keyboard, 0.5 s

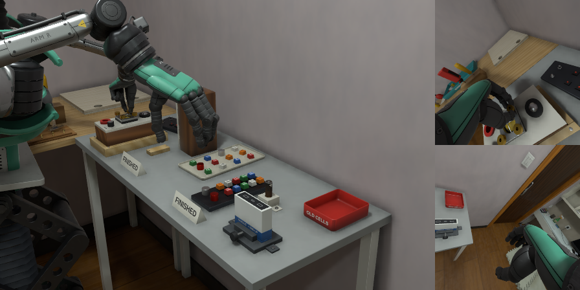R -67 302 767, 1 100 -1, 98 -1 -19, 60, tips 15 9 124, 21 84 125, 4 84 125, -12 85 122, -27 87 109. L -321 529 1613, 0 100 0, 52 0 -86, 9, tips 15 -34 124, 24 -57 125, 6 -58 125, -9 -40 61, -21 -40 56. Base. Camera 645, -1 39 92, 100 3 0

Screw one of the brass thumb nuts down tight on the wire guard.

L> a1 k1 e46 x9 ring 0 0 -3 little 0 -1 -2
